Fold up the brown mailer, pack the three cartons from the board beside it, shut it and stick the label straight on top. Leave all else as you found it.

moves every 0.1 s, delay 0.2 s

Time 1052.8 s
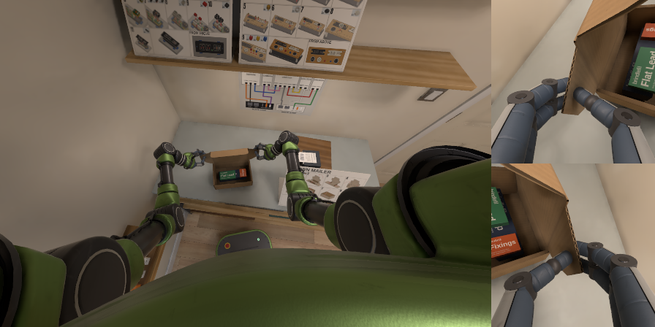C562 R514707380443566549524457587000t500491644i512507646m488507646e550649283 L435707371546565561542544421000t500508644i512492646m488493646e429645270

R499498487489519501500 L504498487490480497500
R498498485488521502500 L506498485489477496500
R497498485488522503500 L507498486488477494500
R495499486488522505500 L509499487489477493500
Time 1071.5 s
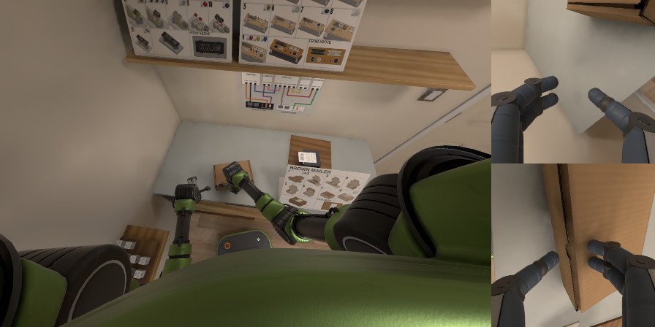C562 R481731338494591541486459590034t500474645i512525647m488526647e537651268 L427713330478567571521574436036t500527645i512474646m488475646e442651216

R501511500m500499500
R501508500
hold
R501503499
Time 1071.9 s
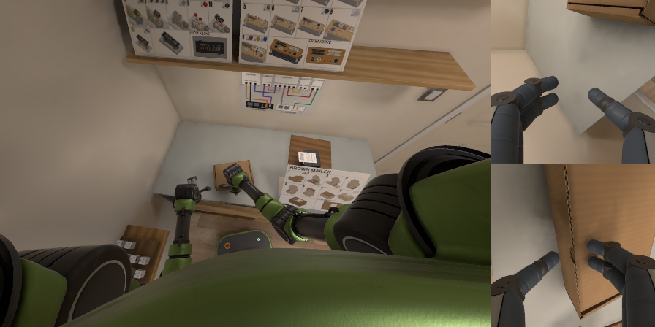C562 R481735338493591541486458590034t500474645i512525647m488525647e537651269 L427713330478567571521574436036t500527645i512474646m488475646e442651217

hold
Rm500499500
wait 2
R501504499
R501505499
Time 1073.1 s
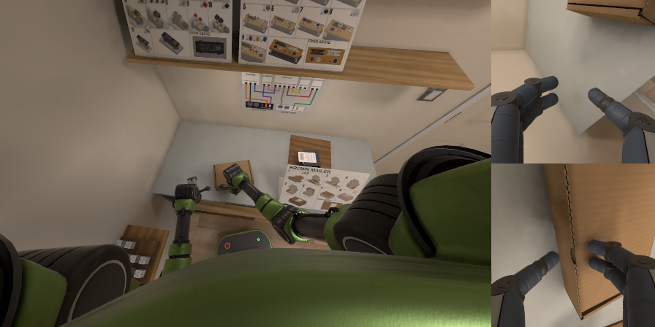C562 R481735339493591542486458589035t500474645i512526646m488526646e537651270 L427713331478567571521574436036t500527645i512474646m488475646e442651217

R501504500
R501502500i500498501
R501499500m500496500
R501496500i500498501
R501493500i500498501m500496500
R501489499
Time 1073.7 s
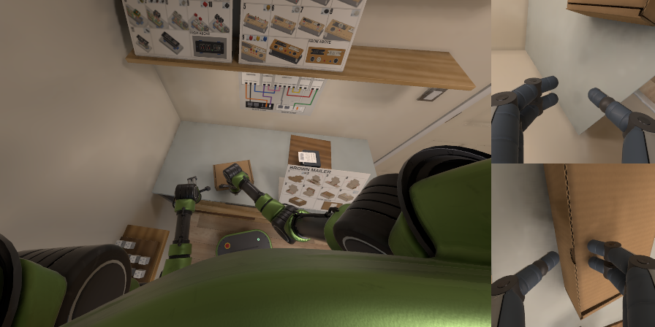C562 R481735338494591541486459590033t500474645i512525647m488524646e537651269 L427713330478567571521574436036t500527645i512474646m488475646e442651217

R501485499i500500499m500501500
R501483498i500501499m500502500
R501482499m500503500
R500483499i500501500
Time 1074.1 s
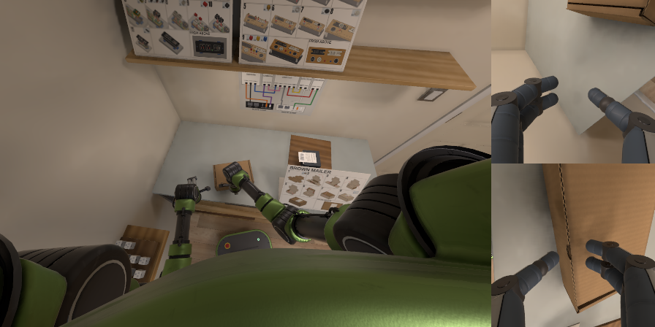C562 R482732338494591540486459590032t500474645i512524647m488523646e537651269 L427713330478567571521574436036t500527645i512474646m488475646e442651216

R500488499
hold
hold
hold
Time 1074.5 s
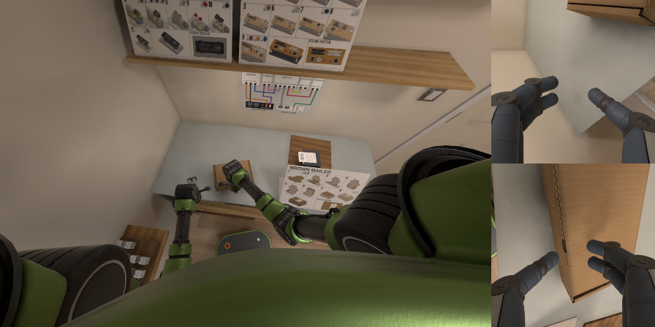C562 R481727338494591540486459590034t500474645i512525646m488525646e538652268 L427713330478567571521574436036t500527645i512474646m488475646e442651216

R522491510505514500500t500504500i500496500m500496500
R544484522509529500500t500503500i500498500m500498500
R562480530511539500500t500510497i500492498m500492498
R568481533512541499500t500502500i500499500m500498500
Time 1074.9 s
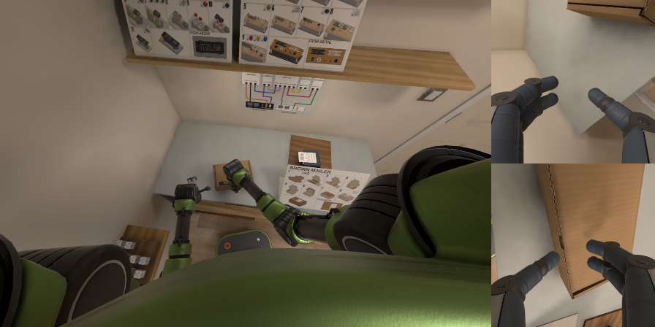C562 R487724341499590544497456590029t500477645i512523646m488523646e541652266 L428713330478567571521574436036t500527645i512474646m488475646e442651216

R570485534511540497500t500508497i500493498m500493498
R570487535511538496500t500497502i500501501m500501501
R570490535510537495500
R570493535509537494500t500495502
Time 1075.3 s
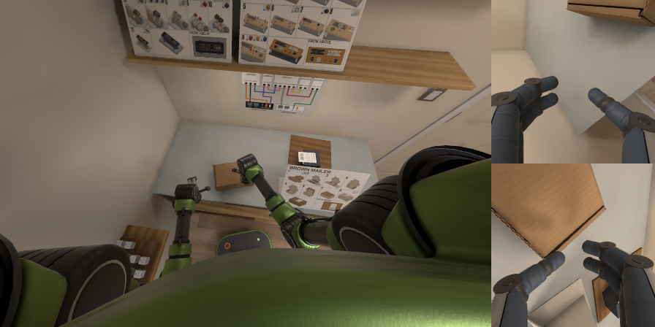C562 R507719351520584550531446578018t500483643i512518645m488518645e544653263 L427713330478567571521574436036t500527645i512474646m488475646e442651217

R571495536509537493500
R571497536508537492500
R571500537507537491500i500501500
R571502537506537490500
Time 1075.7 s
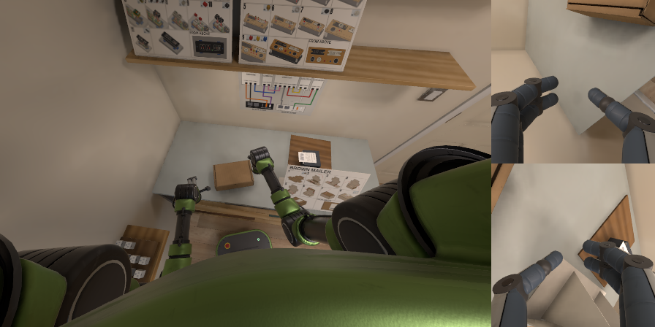C562 R531717363545578544556437554025t500478646i512520646m488520646e545652266 L427713330478567571521574436036t500527645i512474646m488475646e442651216

R571505538505538489500
R569507537504538489500
R558508532503534490500
R546508526502528492500
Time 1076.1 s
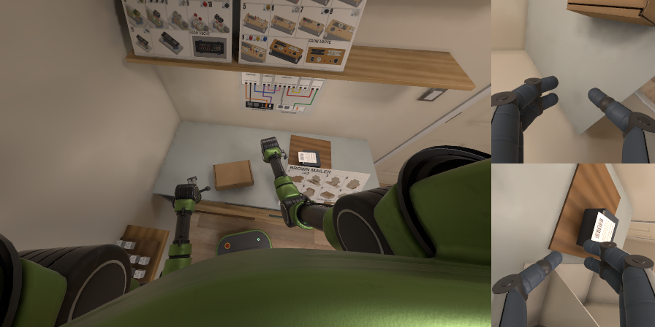C562 R555718375569569523565427523026t500478646i512521646m488520646e544650280 L427713330478567571521574436036t500527645i512474646m488475646e442651216

R537508521501523493500
R533507518501521494500
R525505512501516495500
R514502506
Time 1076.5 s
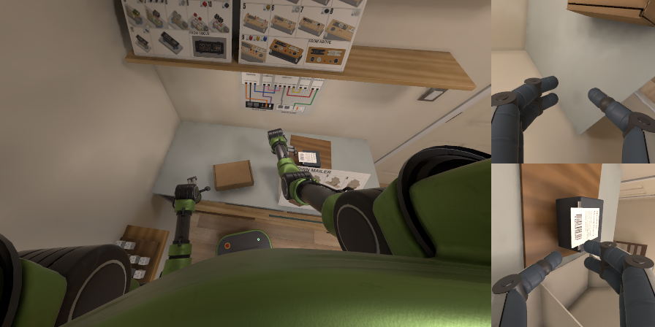C562 R573722383580560497560420498026t500478646i512521646m488520646e545637306 L427713330478567571521574436036t500527645i512474646m488475646e442651216

hold
R501499499500501500500
R500498499
hold
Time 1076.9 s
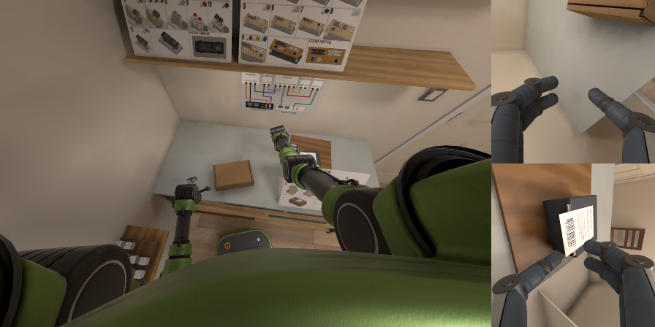C562 R576722385581558491558419493026t500478646i512521646m488520646e546632313 L427713330478567571521574436036t500527645i512474646m488475646e442651215

hold
R500500499 L500501500
R500506499e500506501 L500506500e500507501
R500514499e500515501 L500515499e500516501
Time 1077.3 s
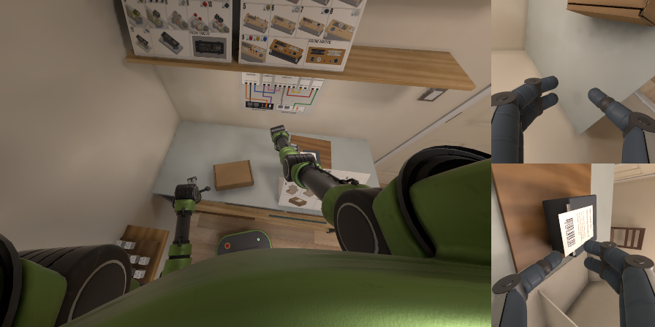C562 R577722385581559491558419493026t500478646i512521646m488520646e546631314 L427713330478567571521574436036t500527645i512474646m488475646e442651216

R500523498e500523501 L500523499e500524501
R500527498e500525502 L500527499e500527501
R500525499e500526500 L500525499e500527501
R500517499e500520500 L500517499e500520501
